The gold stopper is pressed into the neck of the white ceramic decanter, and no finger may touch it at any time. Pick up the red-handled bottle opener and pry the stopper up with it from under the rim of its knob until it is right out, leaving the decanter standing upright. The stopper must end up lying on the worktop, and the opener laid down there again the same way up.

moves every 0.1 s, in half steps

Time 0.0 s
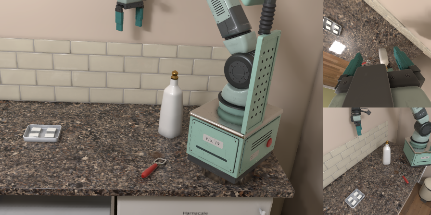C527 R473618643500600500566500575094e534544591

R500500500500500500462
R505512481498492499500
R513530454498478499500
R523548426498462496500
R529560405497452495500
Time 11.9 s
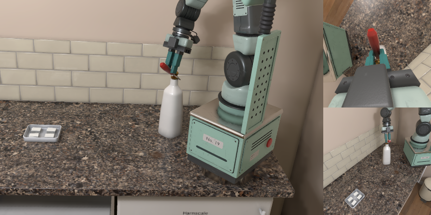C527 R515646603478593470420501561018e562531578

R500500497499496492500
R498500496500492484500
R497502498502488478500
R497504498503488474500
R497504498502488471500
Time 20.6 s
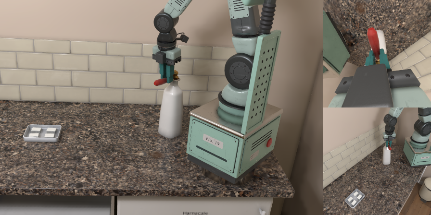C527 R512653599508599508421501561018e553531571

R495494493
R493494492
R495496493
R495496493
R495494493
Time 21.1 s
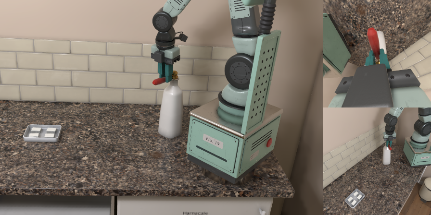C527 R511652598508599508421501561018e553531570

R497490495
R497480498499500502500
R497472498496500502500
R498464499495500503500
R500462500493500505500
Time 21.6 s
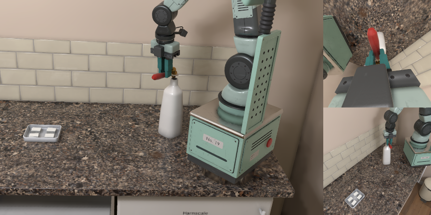C527 R510647597507600506421502561018e558530567

R500474500495500503500
R500488500
hold
hold
hold
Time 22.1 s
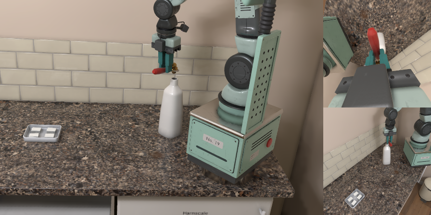C527 R510642597505600504421502561018e561529565

R478524498
R454548494499498502500
R438564492499496502500
R432570492499496502500
R431572491499496502500
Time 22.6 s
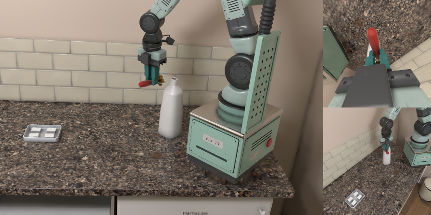C527 R496657595505600503419502559018e545534574

R428574491
R429572493499496504500
R431572491498496503500
R431572491499496502500e419558512
R429572493499496502500e421562506
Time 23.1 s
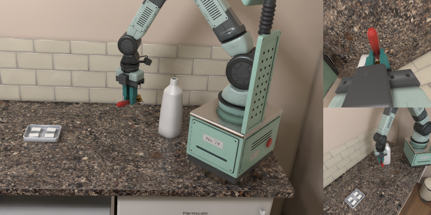C527 R477677593504600501417502556018e521548582

R429572493
R431572491498498503500
R439572493498496503500
R452570496498496503500
R471566498496498505500
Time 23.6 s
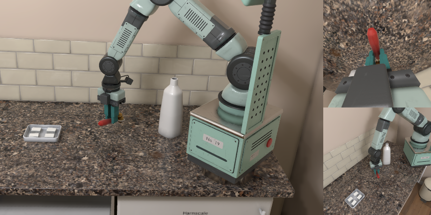C527 R462695591502600499416502554018e504567584

R488560499495500506500
R497550500493500505500
R497538500493500505500
R498524499493500505500
R500514497491500505500
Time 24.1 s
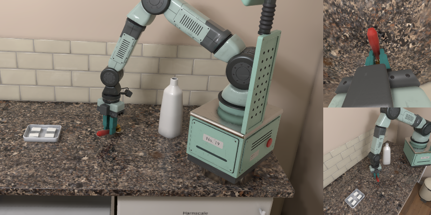C527 R460707591497600493415501553018e501577591

R500504497487500507500
R500498500481500511500
R502494501479500514500
R503492502475500516500
R503490505472500516500
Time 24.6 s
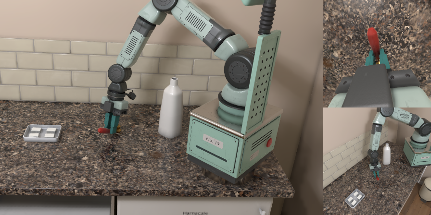C527 R461706591486596474415502553018e509580608

R503490505471500518500
R505488507472500519500
R505486509471500518500
R505486509472500516500
R505486509474502517500
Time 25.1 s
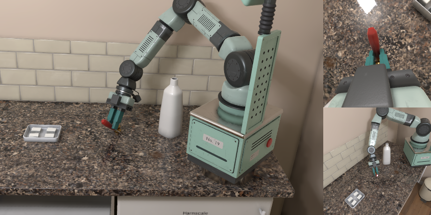C527 R462703593471583451415501553018e529591632

R505488509474502517500
R507490511475500516500
R507492511480500512500
R505494509484500510500
R505494509485500509500
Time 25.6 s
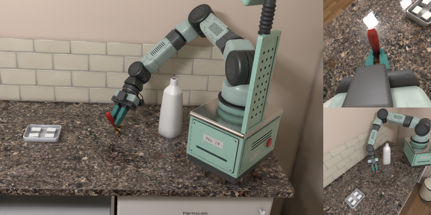C527 R463700596462569438415501553018e546606643

R505496509487500507500
R503498505491500505500
R503498502495500503500
hold
hold
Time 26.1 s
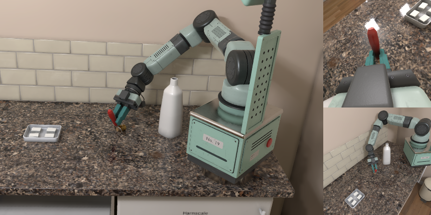C527 R464700597459562433415501553018e551612645

hold
hold
hold
hold
R497500495
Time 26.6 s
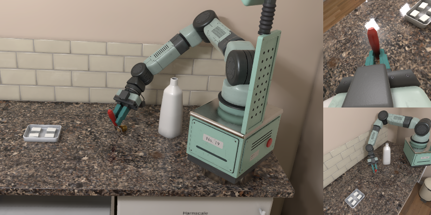C527 R464700597459562433415501553018e551612645

R491500488501500498500
R488500480505500497500
R484502475513500493500
R480504467521500486500
R477506461528500481500
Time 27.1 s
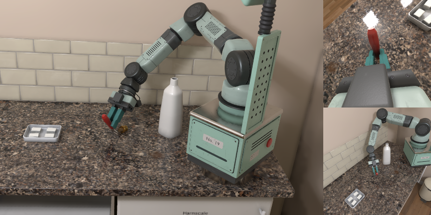C527 R460700590465572441415502553018e541604641

R477500461535500479500
R478494467540500475500
R483488474540500475500
R486484482536500477500
R491488488524500486500
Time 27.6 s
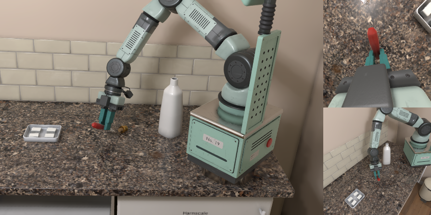C527 R455698583482593469415502553018e514579613

R495494493512500494500
hold
R500500500
hold
hold
R514504476505500497500
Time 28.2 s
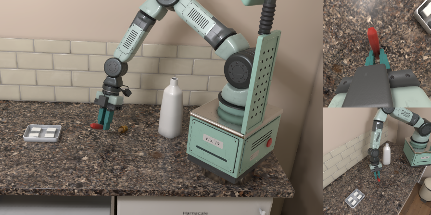C527 R455698582483594472416501554018e511576607

R528510451512500491500
R538512436516500490500
R541514428517498488500
R543514427517498488500
R543514427519500489500
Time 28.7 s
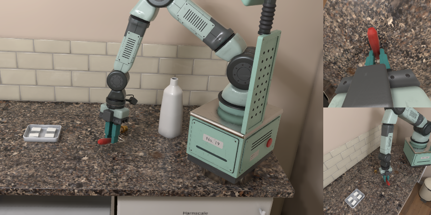C527 R466702564493599486415502553018e502569584

R545514424520500488500
R547516425520500488500
R543514429517500488500
R544514428517500488500
R543516429519500489500
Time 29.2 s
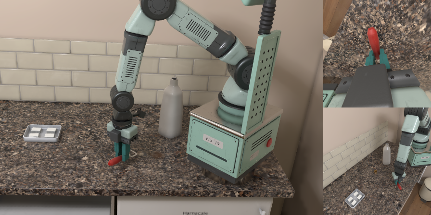C527 R476705546503600501416502554018e498568549

R538518439517500491500
R528518455512500491500e509520418
R517520472507500495500
R508522486
R502520497
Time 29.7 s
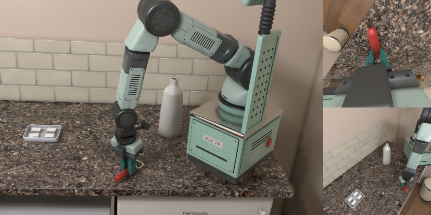C527 R483711535508599511416501554018e500574529

R500514500
R500510500
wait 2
R500500500
hold
R500500500500500500520
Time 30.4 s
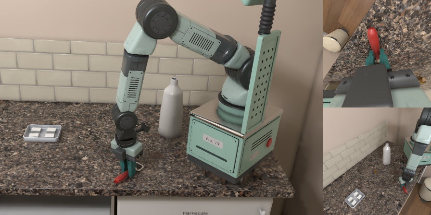C527 R483713535508599511416501554018e498576529

hold
hold
hold
hold
R500492500
R500480500
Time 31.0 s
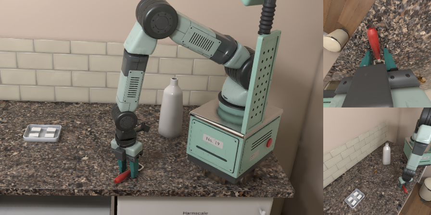C527 R483712535508599511416501554038e499575529

R500458500
R500436500
R498416499
R500406500
R500418500
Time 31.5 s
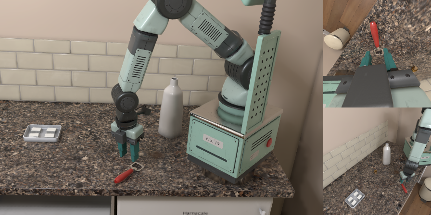C527 R483694535508599511416501554038e508560532

R500438500
R500468500
R500490500
hold
R500500500
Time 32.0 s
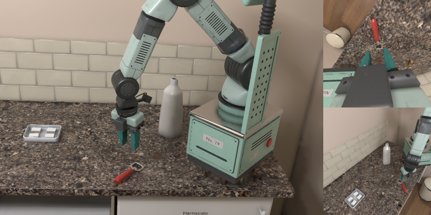C527 R483685535508599511416501554038e514554534

hold
hold
hold
hold
hold
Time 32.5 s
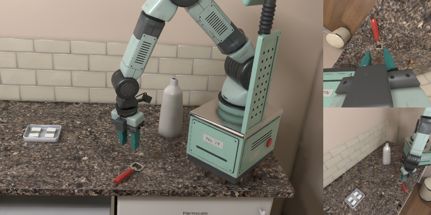C527 R483685535508599511416501554038e514554534

done
